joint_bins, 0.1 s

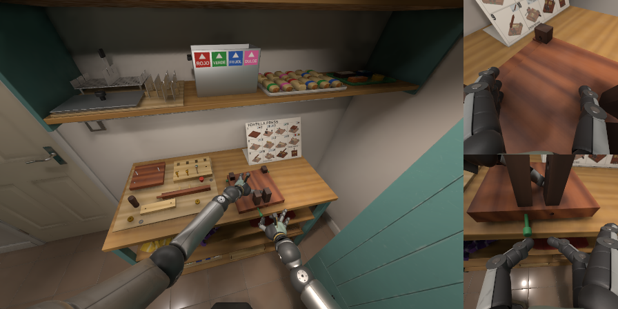R joints -17 19 -23 103 13 -26 97, 512 -183 34, 83 10 -54, 20 -97 12, 22, tips 0 -21 145, 23 98 133, 0 19 147, -23 103 129. L joints 28 -6 -33 54 -9 -23 93, 706 -108 64, 68 -48 -56, -63 -77 -11, 126, tips 0 76 145, 23 -74 146, 0 -74 147, -23 -74 147. Torso joints 923. Base. Head 0 41. Camera 132 1 798, 76 0 -66, 0 -100 0

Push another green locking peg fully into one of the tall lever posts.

129 127 128 127 128 128 128 43 128 128 128 128 128 128 128 128 128 128 128 128 128 128 128 128 128 128 128 237 128 128 128 128 128 128 128 128 128 128 128 128 128 128 128 128 128 128
